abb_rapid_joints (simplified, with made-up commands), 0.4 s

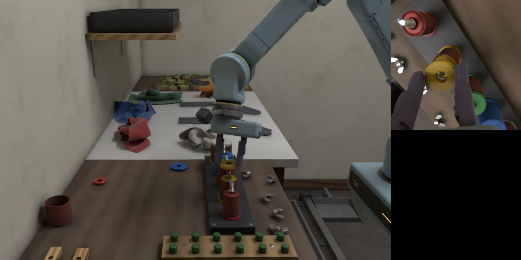R joints -12 31 -6 106 23 43 82, 571 125 116, 14 31 -94, 92 -39 0, 36. Torso joints 468. Base. Camera 635 910 444, -1 -95 -32, -100 1 0
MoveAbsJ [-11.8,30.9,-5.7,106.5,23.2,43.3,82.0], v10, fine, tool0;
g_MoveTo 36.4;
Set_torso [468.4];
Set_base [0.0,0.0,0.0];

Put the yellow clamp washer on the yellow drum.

MoveAbsJ [-10.9,33.1,-4.5,107.5,26.1,39.9,80.5], v60, fine, tool0;
g_MoveTo 26.7;
